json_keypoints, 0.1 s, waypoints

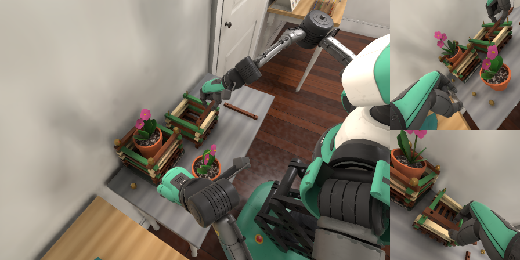R 522 54 968, 1 0 -100, 99 10 1, 4, tips 15 33 124, 16 59 125, 7 45 63, -10 43 56, -22 41 51. L 381 381 1002, 0 0 -100, -98 17 0, 11, tips 15 -28 124, 15 -66 126, 6 -43 74, -10 -40 66, -21 -39 60. Base. Camera 242 513 1514, 37 -49 -79, -80 -60 0
{"right": {"points": [520.8, 53.5, 1087.8, 510.7, 52.8, 967.6, 534.2, 55.3, 968.0], "thumb": [15.3, 33.4, 123.9], "index": [15.8, 58.7, 125.0], "middle": [6.8, 45.3, 62.9], "ring": [-9.8, 42.8, 56.1], "little": [-21.5, 41.3, 51.2]}, "left": {"points": [381.6, 380.7, 1122.0, 366.0, 383.3, 1002.0, 396.8, 377.8, 1001.9], "thumb": [15.3, -28.2, 124.5], "index": [15.0, -66.0, 125.6], "middle": [6.2, -43.1, 73.9], "ring": [-9.8, -40.0, 66.0], "little": [-21.4, -38.7, 59.7]}, "base": [0.0, 0.0, 0.000]}

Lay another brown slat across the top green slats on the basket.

{"right": {"points": [522.6, 58.3, 1087.5, 514.0, 58.1, 967.4, 533.9, 60.0, 967.7], "thumb": [17.1, 50.6, 117.9], "index": [18.7, 42.1, 118.4], "middle": [6.8, 45.5, 63.0], "ring": [-10.0, 43.0, 55.8], "little": [-21.2, 41.3, 51.2]}, "left": {"points": [382.2, 380.6, 1122.4, 366.3, 383.3, 1002.4, 397.7, 377.7, 1002.4], "thumb": [15.5, -28.9, 124.5], "index": [15.4, -64.9, 125.5], "middle": [5.7, -43.4, 72.8], "ring": [-9.9, -40.1, 65.7], "little": [-21.2, -38.6, 59.8]}, "base": [0.2, 0.2, 0.000]}
